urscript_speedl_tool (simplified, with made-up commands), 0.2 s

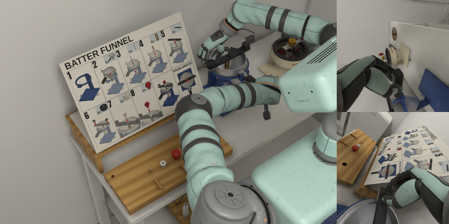R 128 1009 1106, -1 100 0, -97 -1 -24, 20, tips 16 23 104, 20 56 105, 5 55 104. L 280 1044 1023, -40 71 58, -82 0 -57, 18, tips 12 -24 104, 18 -55 105, 3 -55 104. Base. Camera 1230, -1 75 66, 100 1 0

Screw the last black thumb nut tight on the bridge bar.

right: speedl(in_tool([-0.005, -0.005, -0.001, 0.00, 0.00, 0.00]), a=5)
right: rq_move(240)
right: set_thumb([-0.005, -0.001, 0.001])
right: set_index([0.000, 0.000, 0.000])
right: set_middle([0.000, 0.000, 0.000])
left: speedl(in_tool([-0.002, -0.001, 0.003, 0.00, 0.00, 0.00]), a=5)
left: rq_move(243)
left: set_thumb([0.000, 0.000, 0.000])
left: set_index([0.000, 0.000, 0.000])
left: set_middle([0.000, 0.000, 0.000])
set_base([0.000, 0.000, 0.00])
